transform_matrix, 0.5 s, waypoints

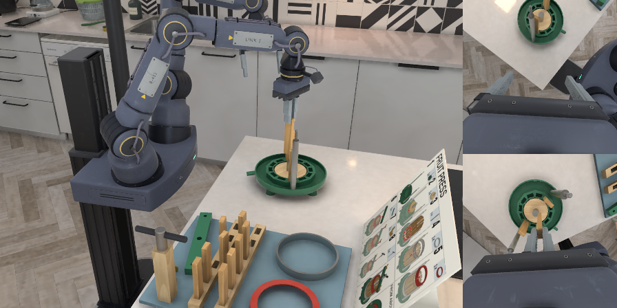R 515 -54 227, 0 0 -100, -51 -86 0, 10. L 392 186 275, 19 -36 -91, -88 -48 0, 110. Base. Camera 643 -1271 789, -21 85 -49, 97 24 -1
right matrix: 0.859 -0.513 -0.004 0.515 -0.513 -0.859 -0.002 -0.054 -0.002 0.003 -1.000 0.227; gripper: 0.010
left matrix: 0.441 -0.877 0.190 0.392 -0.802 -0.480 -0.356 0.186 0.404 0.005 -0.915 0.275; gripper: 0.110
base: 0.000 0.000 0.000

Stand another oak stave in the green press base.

right matrix: 0.949 -0.317 -0.001 0.556 -0.317 -0.949 -0.005 0.012 0.001 0.005 -1.000 0.191; gripper: 0.000
left matrix: 0.440 -0.878 0.189 0.392 -0.802 -0.479 -0.356 0.185 0.403 0.005 -0.915 0.275
base: 0.000 0.001 0.000
